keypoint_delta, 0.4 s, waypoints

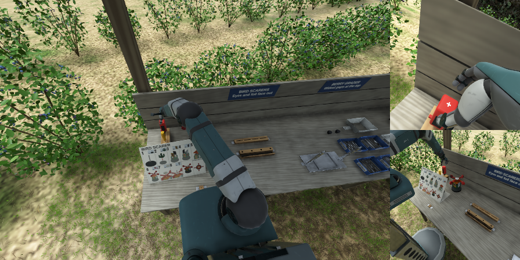R -257 795 706, -32 95 -4, -12 0 99, 66, tips 15 7 124, 21 87 125, 4 87 125. Base. Camera 1051, 0 80 60, 100 0 0

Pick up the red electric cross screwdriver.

R499529500503500496500500504t500500500i500500500 B500500500
